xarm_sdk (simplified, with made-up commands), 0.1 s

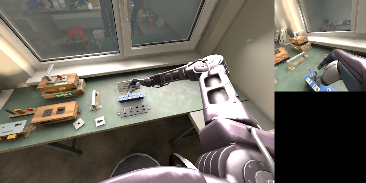R 541 -77 863, -25 75 -62, 94 35 4, 8, tips 13 24 105, 13 54 105, 6 36 62, -8 33 56, -18 33 50. Base. Head -14 52. Camera 125 -21 1372, 60 -15 -79, -24 -97 0
arm.set_servo_cartesian([540.9, -77.0, 862.7, 176.0, -51.8, 113.4])
arm.set_gripper_position(88)
arm.move_thumb(12.9, 24.3, 104.7)
arm.move_index(12.7, 54.2, 105.4)
arm.move_middle(5.5, 36.3, 62.3)
arm.move_ring(-8.2, 33.4, 55.9)
arm.move_little(-18.1, 32.7, 50.0)
base.move(0.0, 0.0, 0.0)
head.move(-14.0, 51.7)

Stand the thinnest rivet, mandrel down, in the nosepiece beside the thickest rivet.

arm.set_servo_cartesian([534.4, -80.3, 867.7, 170.2, -43.5, 123.7])
arm.move_thumb(12.9, 24.5, 104.7)
arm.move_index(12.6, 53.9, 105.3)
arm.move_middle(5.5, 36.5, 61.9)
arm.move_ring(-8.3, 33.3, 55.9)
arm.move_little(-17.3, 33.1, 49.7)
base.move(-0.1, 0.1, 0.0)
head.move(-13.9, 51.7)
